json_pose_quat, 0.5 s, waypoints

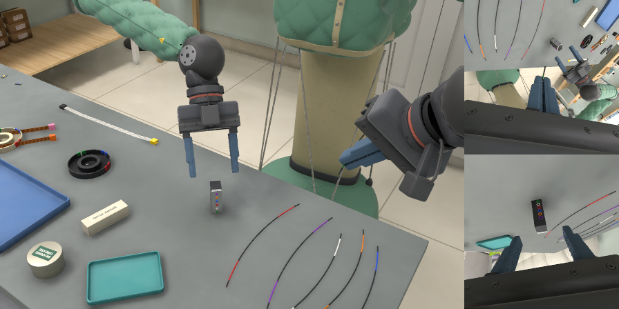R 807 15 86, 48 38 -79, -61 79 0, 68. L 859 267 229, -25 -63 -73, 9 -77 63, 1. Camera 1400 357 611, -72 -37 -58, -46 89 0
{"right": {"position": [0.807, 0.015, 0.086], "rotation": [0.307, -0.306, 0.895, 0.107], "gripper": 0.068}, "left": {"position": [0.859, 0.267, 0.229], "rotation": [0.341, 0.930, 0.000, -0.134], "gripper": 0.001}}

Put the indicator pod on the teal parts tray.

{"right": {"position": [0.800, 0.031, 0.080], "rotation": [0.362, 0.089, 0.927, -0.036]}, "left": {"position": [0.858, 0.267, 0.229], "gripper": 0.004}}
